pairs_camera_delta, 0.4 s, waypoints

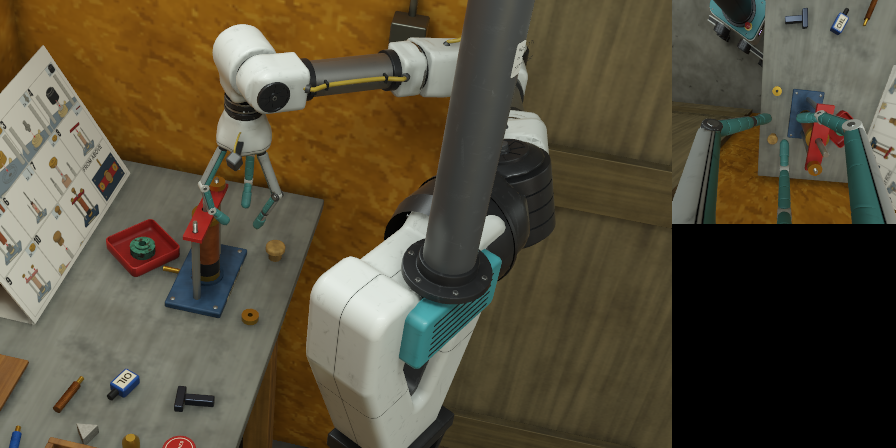R -148 -16 1594, -7 74 67, -80 -44 40, 44, tips 0 -28 200, 25 14 199, -24 15 199. Base. Camera 2078, 8 -75 -66

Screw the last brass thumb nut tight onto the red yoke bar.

position x=+6 y=+147 z=+80 rotation rx=+1.4 ry=-17.5 rz=-15.7 grip=-1 thumb thumb_x=+0 thumb_y=+0 thumb_z=+0 index index_x=+0 index_y=+0 index_z=+0 middle middle_x=+0 middle_y=-1 middle_z=+0 | base forward=+0 left=+0 turn_left=+0.0
